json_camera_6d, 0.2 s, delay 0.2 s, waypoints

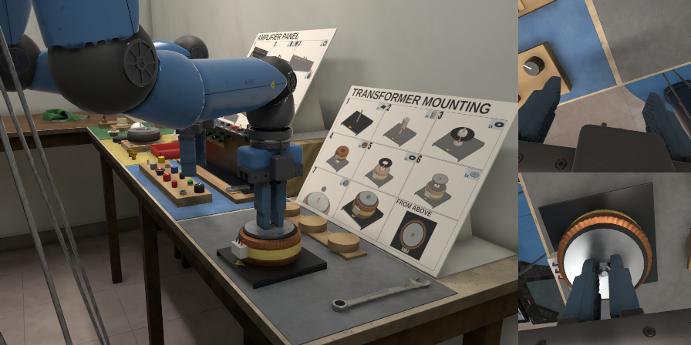R 18 77 773, 0 97 26, 88 -12 46, 15. L -135 -16 985, 1 97 26, -8 26 -96, 90. Base. Camera 350, -1 -97 -26
{"right": {"position": [0.018, 0.077, 0.773], "rotation": [-0.473, -0.228, 0.851, 0.881, -0.125, 0.457], "gripper": 0.015}, "left": {"position": [-0.135, -0.016, 0.985], "rotation": [0.997, 0.012, -0.082, -0.082, 0.256, -0.963], "gripper": 0.090}, "base": [0.000, 0.000, 0.000]}

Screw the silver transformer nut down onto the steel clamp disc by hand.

{"right": {"position": [0.018, 0.076, 0.772], "rotation": [-0.474, -0.228, 0.850, 0.880, -0.125, 0.458], "gripper": 0.038}, "left": {"position": [-0.135, -0.017, 0.985], "rotation": [0.997, 0.008, -0.073, -0.072, 0.254, -0.964], "gripper": 0.090}, "base": [0.000, 0.000, 0.000]}
